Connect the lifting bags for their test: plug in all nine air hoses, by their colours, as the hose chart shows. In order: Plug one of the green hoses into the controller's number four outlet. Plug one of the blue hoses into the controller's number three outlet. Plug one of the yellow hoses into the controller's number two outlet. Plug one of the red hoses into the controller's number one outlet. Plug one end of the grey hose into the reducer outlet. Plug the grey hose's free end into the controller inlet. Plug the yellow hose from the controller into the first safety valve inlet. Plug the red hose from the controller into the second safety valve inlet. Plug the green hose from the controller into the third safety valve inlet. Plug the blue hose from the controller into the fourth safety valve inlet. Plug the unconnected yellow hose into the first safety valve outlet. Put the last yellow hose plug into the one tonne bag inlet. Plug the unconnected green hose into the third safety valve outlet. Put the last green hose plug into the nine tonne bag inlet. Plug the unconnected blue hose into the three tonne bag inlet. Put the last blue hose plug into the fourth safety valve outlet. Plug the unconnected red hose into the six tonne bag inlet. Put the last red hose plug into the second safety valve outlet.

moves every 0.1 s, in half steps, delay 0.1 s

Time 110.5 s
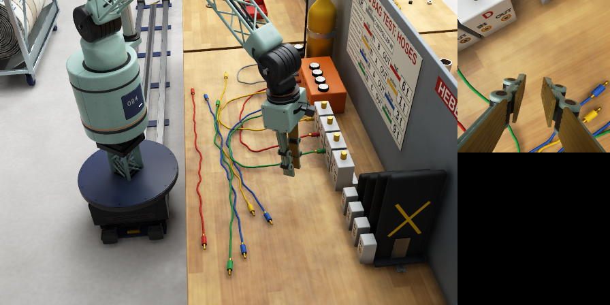C541 R530751524512599494445501416029e448610605

R458508429496538501500
R458510429497536503500
R458510429498536501500
R458508431498538501500
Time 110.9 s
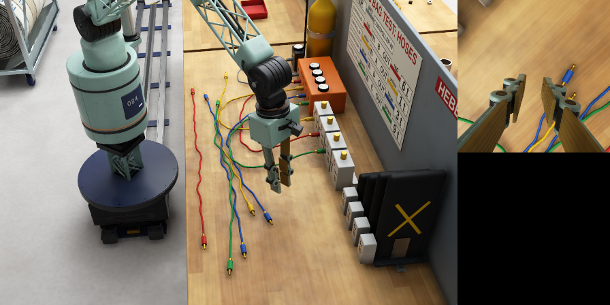C541 R521753508509599490424501435029e445615597

R460506439496536501500
R471508454496534501500
R482502468496528501500
R490500480498518501500
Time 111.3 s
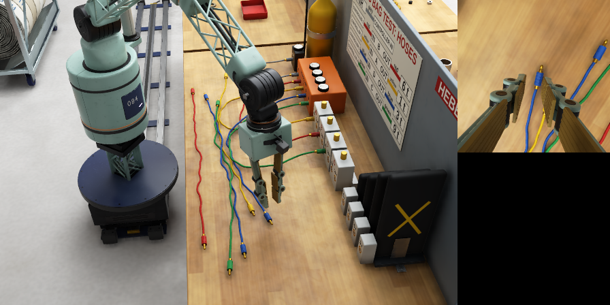C541 R513754496506599488409500458029e442620591

R495502491498508501500
hold
hold
hold
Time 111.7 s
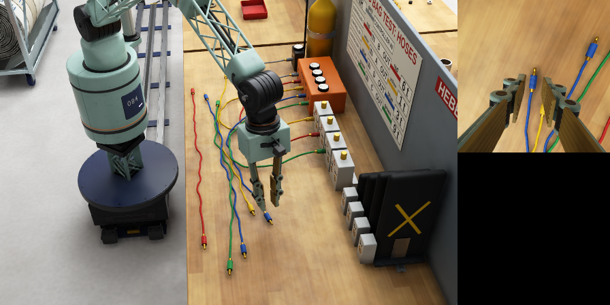C541 R512754494505599487407500463029e442621590

hold
R498518507
R497536511
R499546509
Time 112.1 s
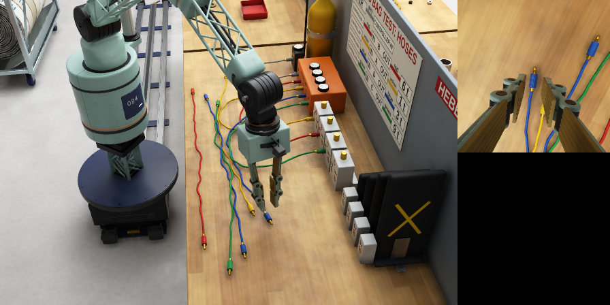C541 R512757495505599487407500463029e442621590

R497542505
R499536502
R499530502
R500520500
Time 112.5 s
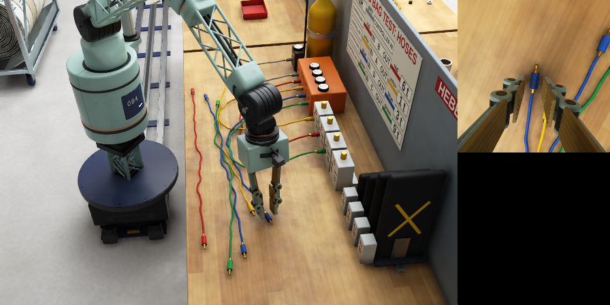C541 R511766496505599487407500463029e444624589

R500512500
R500506500
hold
hold
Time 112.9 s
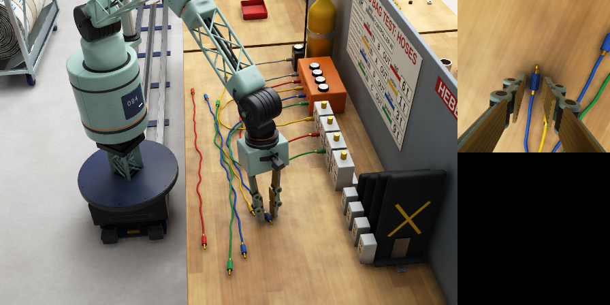C541 R511768496505599487407500463029e444625588

R500500500500500500472
hold
hold
hold
hold
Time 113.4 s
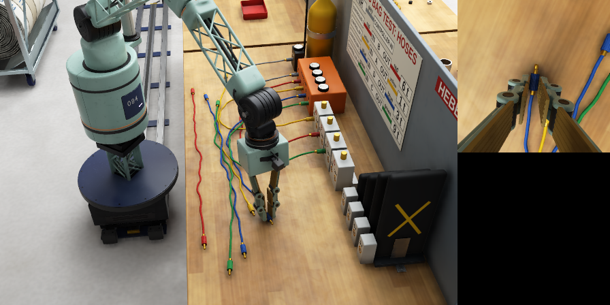C541 R511768496505599487407500463015e444625588

hold
hold
hold
R500478500500498500500
R501456502500492500500
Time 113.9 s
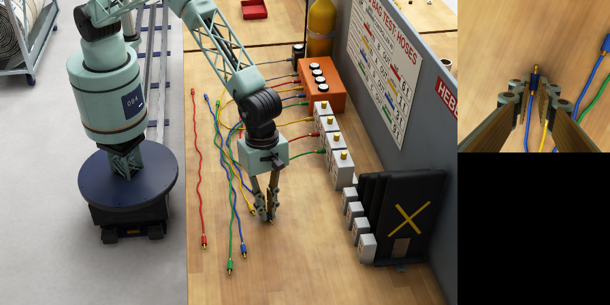C541 R511768496505599487407500463014e444625588

R505442511500482500500
R515446521500472500500
R525456534501466502500
R534470544502464501500
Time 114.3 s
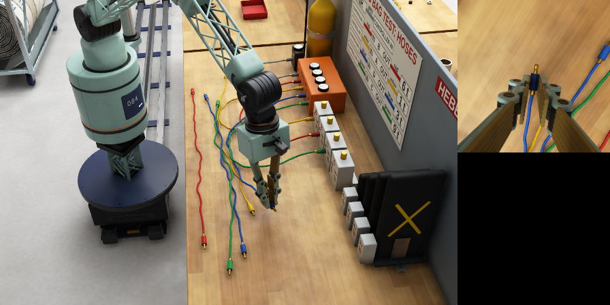C541 R513756500507599487414500448014e442619592

R539486551502464501500
R539494553502464499500
R539498553502464499500
R539500553502464499500
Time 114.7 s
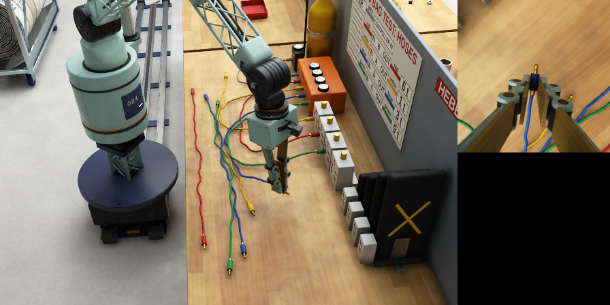C541 R522753511510599490432499427014e445615597

R541502552502462499500
R539502553502464499500
R541504552502464499500
R542506550502462499500
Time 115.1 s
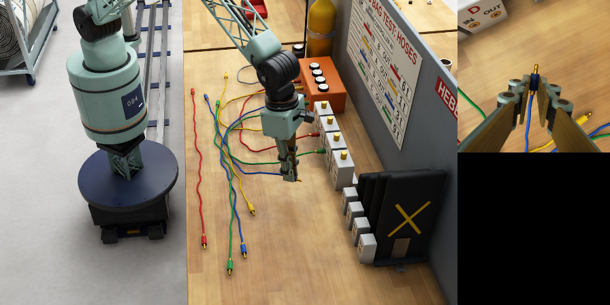C541 R531754522512599493455499411014e449613602

R545508545502462499500
R550512541502464499500
R554516534502464499500
R556520525501464498500
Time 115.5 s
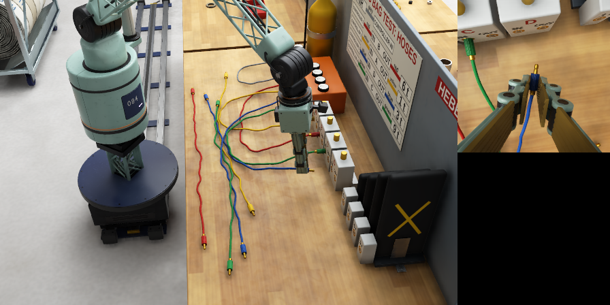C541 R541756532513599497482499402014e454615606

R546520515501468498500
R535516506501474498500
R521510502501482498500
R513508500499490498500
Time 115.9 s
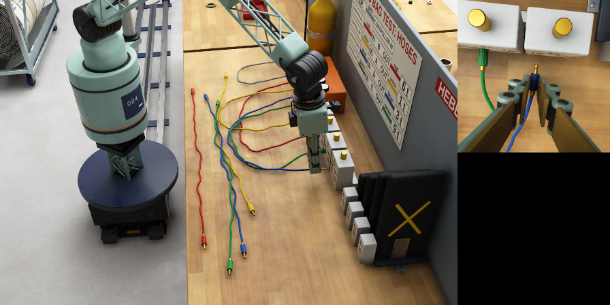C541 R551760534513599501505500400014e461623605

R504502501499496498500
hold
hold
hold
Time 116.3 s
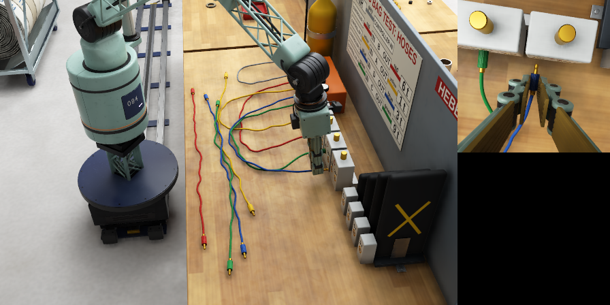C541 R552760535514599501508500400014e461624605

R508498500
R515500502
R520502504
R522502504
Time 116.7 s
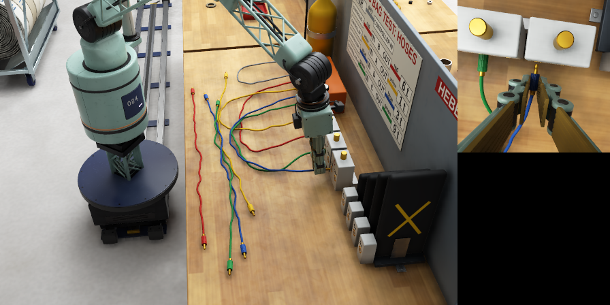C541 R554760535513599501508500400014e462625605

R521498502
R524502503
R524500503
R524502503
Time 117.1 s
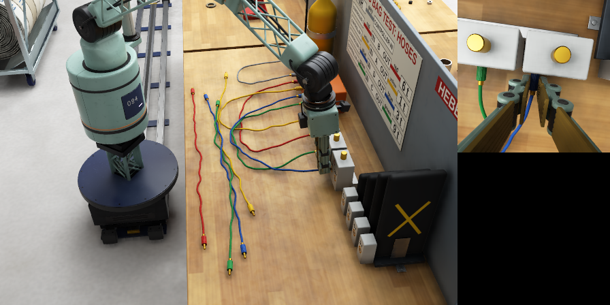C541 R557760535512599501508500400014e465629605

R522502504
R513502502
R507502502
R498500501
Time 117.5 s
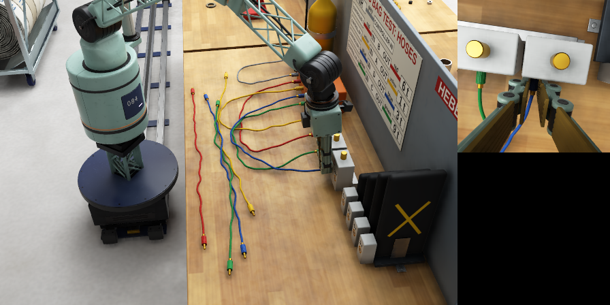C541 R558760535512599501508500400014e466630605

R496500501
R497500503
R497500503
hold
hold
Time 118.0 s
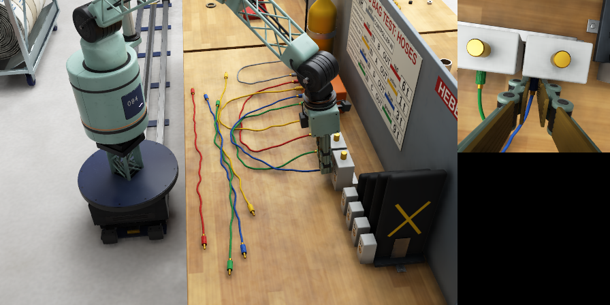C541 R558760535514599500508499400014e465628605

R497500503502498499514
hold
hold
hold
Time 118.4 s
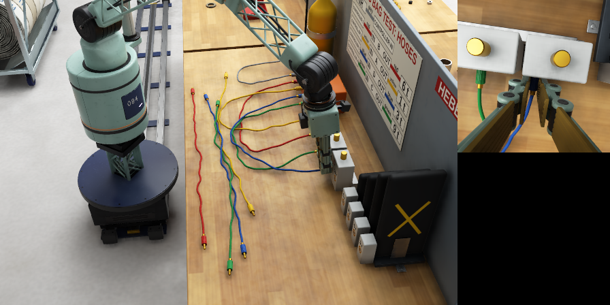C541 R558760535514599501508500400014e465628605

hold
hold
R496490499
R487470500
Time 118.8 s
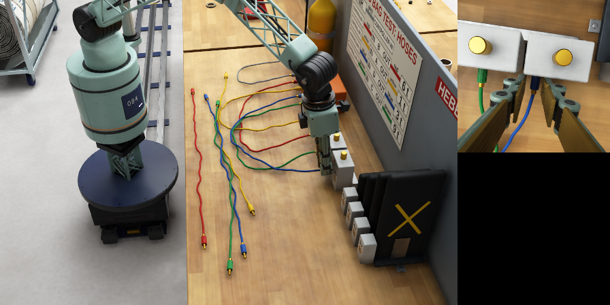C541 R558760535514599501508500400028e464628605

R476452509500496500500
R463446528500486500500
R454456554501478502500
R451472578501476502500
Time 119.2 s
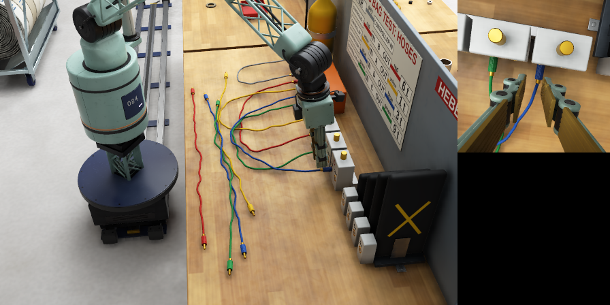C541 R553752538515599502513500401028e460619608

R451490592501476502500
R450500597501476504500
R452502596503476503500
R454504598504478505500
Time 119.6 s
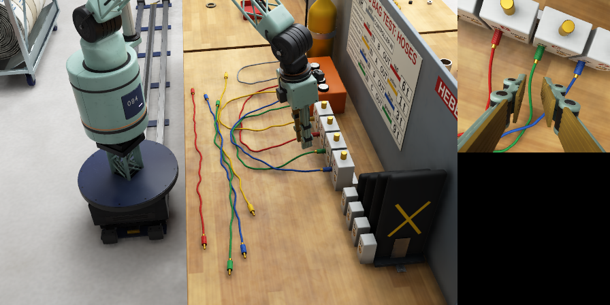C541 R542748556515599503531498405028e452603619

R454504598504478505500
R454506596503476503500
R454506596503476503500
R454504598504476505500
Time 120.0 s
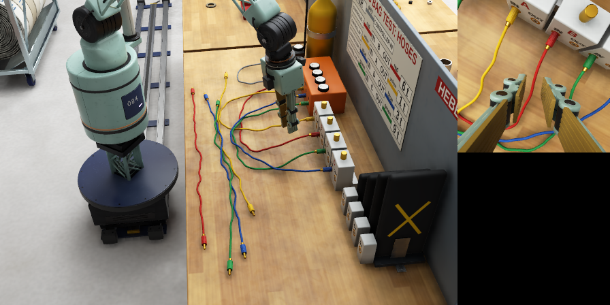C541 R532749577514599504546498411028e447591629

R456504597506476505500
R454504598505476503500
R454506596503476503500
R454504598503476503500
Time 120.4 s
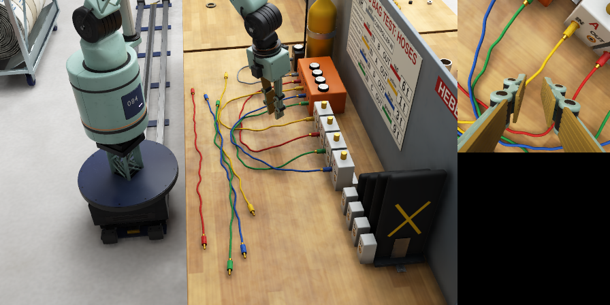C541 R522750599512599507561498421028e443583640

R454504596503476503500
R454504596503476503500
R456506595505476503500
R454506598506476505500
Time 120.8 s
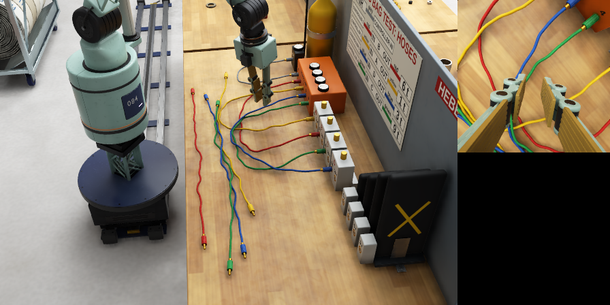C541 R512751620511599508574497433028e439576651

R454504596503478503500
R454504598503478503500
R454504596505476503500
R456506595505476503500
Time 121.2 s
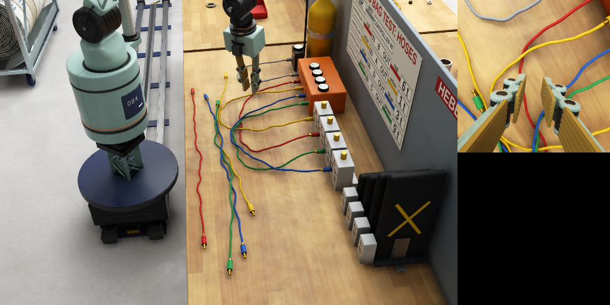C541 R502752641508599510585498447028e435571661

R456504595503476503500
R454504598503476503500
R454504598505476503500
R454504596504476501500
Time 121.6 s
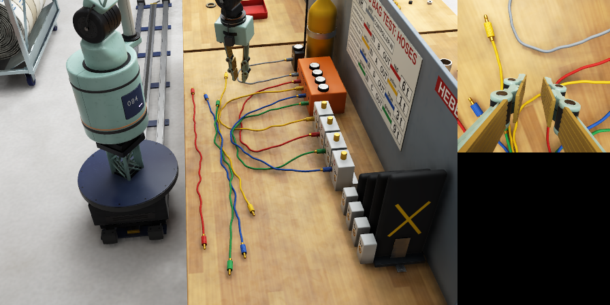C541 R493753662506599511593499463028e432567672

R457504591504476501500
R461504583505476503500
R468504568505478503500
R478504551505478503500
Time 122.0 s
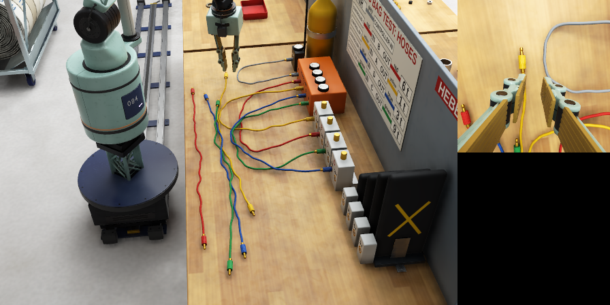C541 R483754682504599512598499480028e429564682

R485502534505480503500
R493500519505484503500
R497500509502490501500
hold
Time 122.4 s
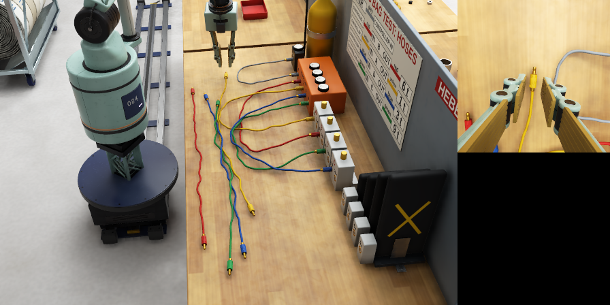C541 R480754690501599513600500495028e429564687

hold
hold
hold
R500518494500500500496
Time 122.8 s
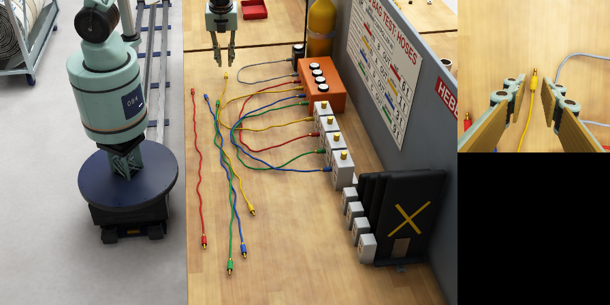C541 R479754690500599513600500496028e430564686

R498536488
R498546488
R498542492
R499536496500500500500
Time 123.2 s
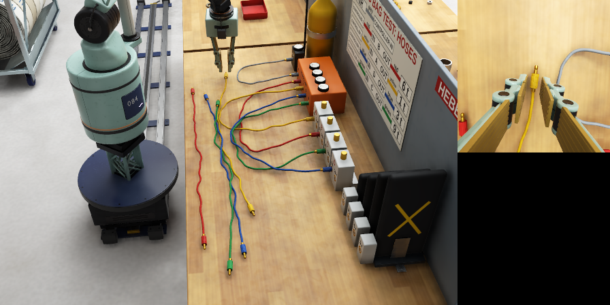C541 R479761688500599514600500496024e436567684

R498528499
R500520500
R500512500
hold
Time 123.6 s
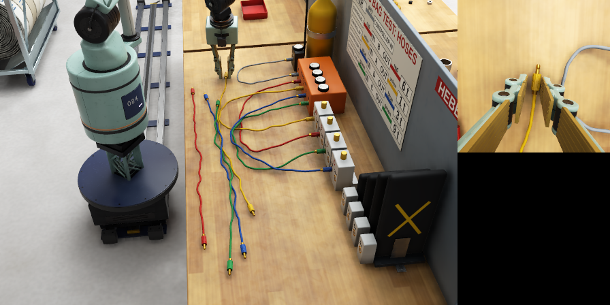C541 R479767688500599514600501496024e443571682

R500500500
hold
R500502500500500500476
R500500500
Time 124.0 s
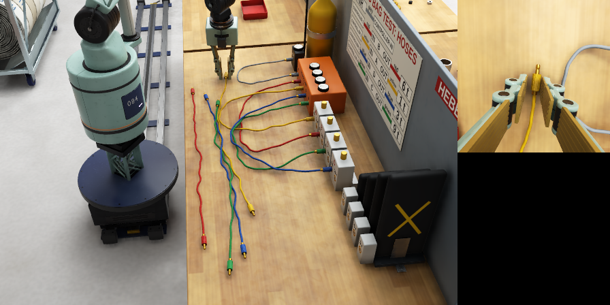C541 R479768688500599514600500496024e444572682

hold
hold
hold
hold
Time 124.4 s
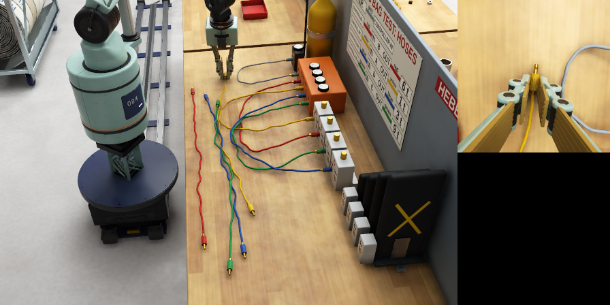C541 R479768688500599514600500497014e444572682

R500480500500504500500
R501456498500508500500
R509438483500516500500
R524438461500526500500
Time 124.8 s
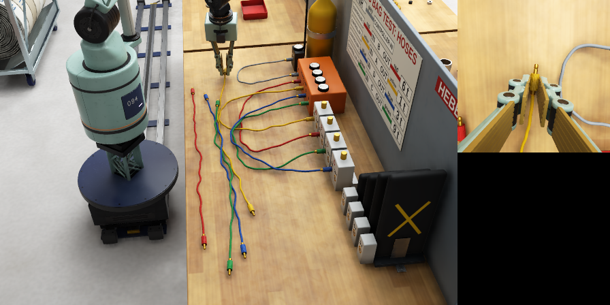C541 R479762687501599514600500492014e439569683

R535454437501530502500
R548474416501530502500
R555492406498532501500
R554500404498532499500
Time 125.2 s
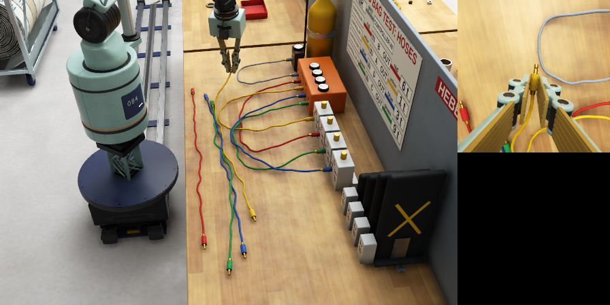C541 R488753673503599515595501470014e430565678

R553504406496530499500
R553504406496530499500
R555502406496532499500
R554504404495532497500
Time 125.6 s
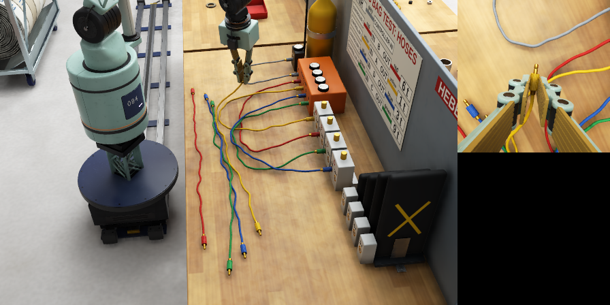C541 R499753652506599514586502449013e435569666

R555504406495532497500
R555504406495532497500
R555502406495530497500
R552504405496530499500
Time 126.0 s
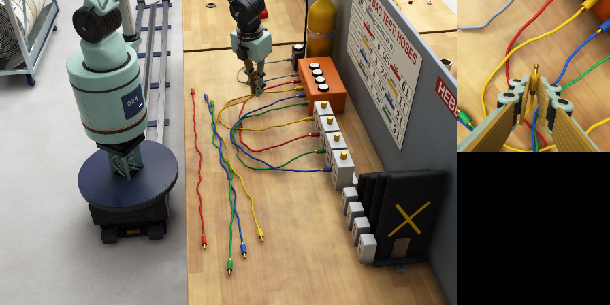C541 R511753632509599512571502430013e440575656

R553502406496532499500
R555504406495532497500
R555504406495532497500
R557506407495530497500
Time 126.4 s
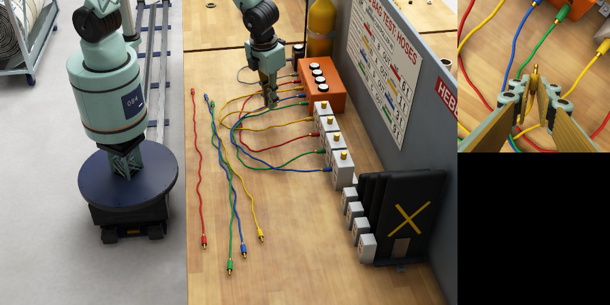C541 R522753611510599509553502415013e445582646

R561508412495530497500
R567512419495532497500
R570520441497532497500
R567524467497530497500
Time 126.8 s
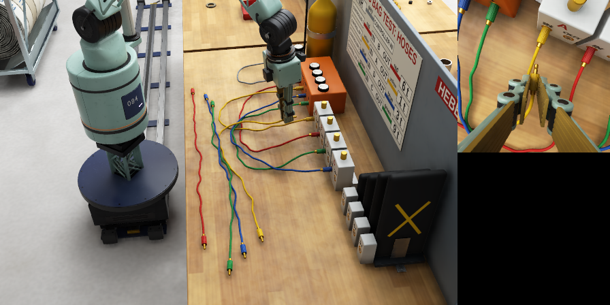C541 R535755593511599506532502405013e451591636

R555524487494530495500
R541520498494526495500
R524512503497518497500
R513506502498510499500
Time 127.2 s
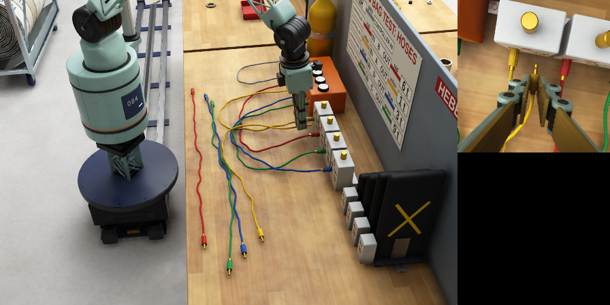C541 R546760590513599502512501401013e459598635

R504502501499506498500
hold
hold
hold
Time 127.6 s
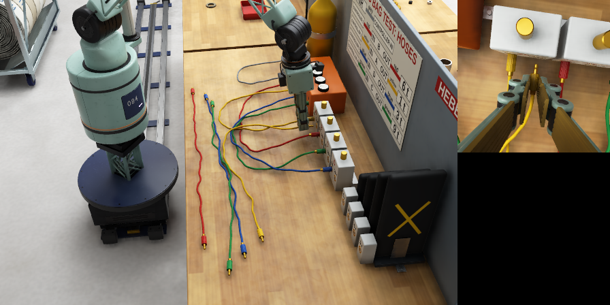C541 R547760590514599501508500400013e460598635

R508500500
R517500501
R520502502
R521500502
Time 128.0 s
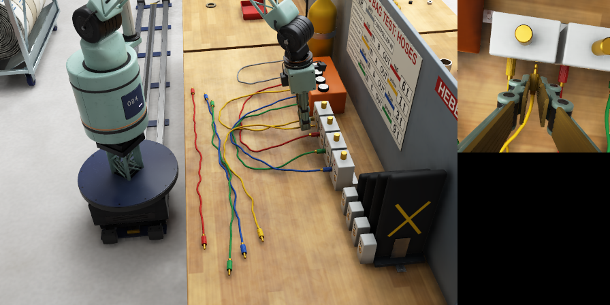C541 R549760590513599501508500400013e461599635

R521500502
R524500503
R524500503
R526500503
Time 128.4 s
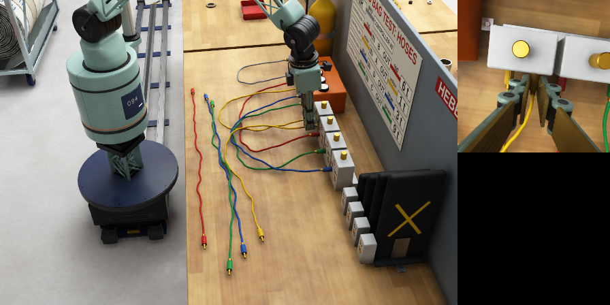C541 R552760590512599501508500400013e463602635

hold
hold
R506500500
R500500500
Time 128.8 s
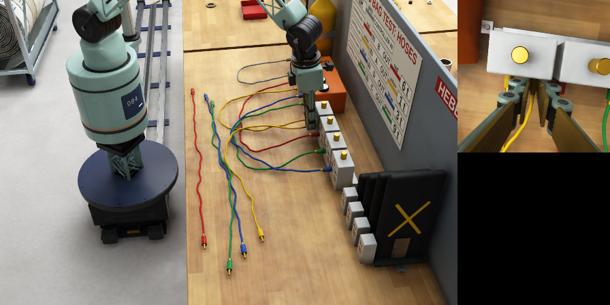C541 R554760590512599501508500400013e464603636

R498500501
R496500501
hold
hold
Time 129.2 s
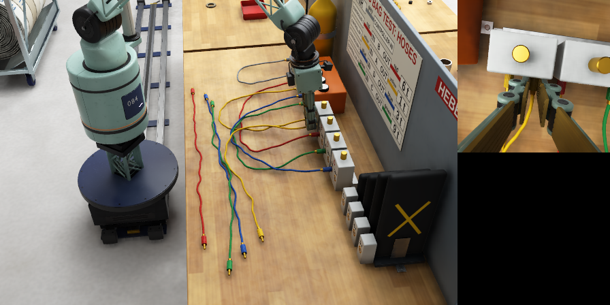C541 R554760590514599501508500400013e463602636

R497500503500498500515
hold
hold
hold
